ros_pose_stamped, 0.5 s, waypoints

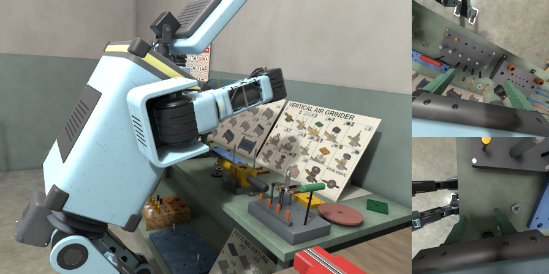R 311 97 59, 2 -1 -100, 96 29 1, 60. L 345 386 256, 0 0 -100, -21 98 0, 110. Base. Camera -225 -911 407, 48 84 -24, 88 -48 7
right_pose: {position: {x: 0.3110, y: 0.0968, z: 0.0586}, orientation: {x: 0.595, y: 0.804, z: 0.001, w: 0.011}}
right_gripper: {position: 0.0600}
left_pose: {position: {x: 0.3450, y: 0.3858, z: 0.2556}, orientation: {x: -0.107, y: 0.994, z: 0.001, w: 0.000}}
left_gripper: {position: 0.1100}
base: {forward: 0.0000, left: 0.0000, turn_left: 0.000}

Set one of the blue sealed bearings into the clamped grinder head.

right_pose: {position: {x: 0.3411, y: 0.0968, z: 0.0862}, orientation: {x: 0.345, y: 0.939, z: -0.005, w: 0.010}}
right_gripper: {position: 0.0570}
left_pose: {position: {x: 0.3448, y: 0.3857, z: 0.2555}, orientation: {x: -0.107, y: 0.994, z: 0.001, w: 0.000}}
base: {forward: -0.0001, left: 0.0002, turn_left: 0.000}
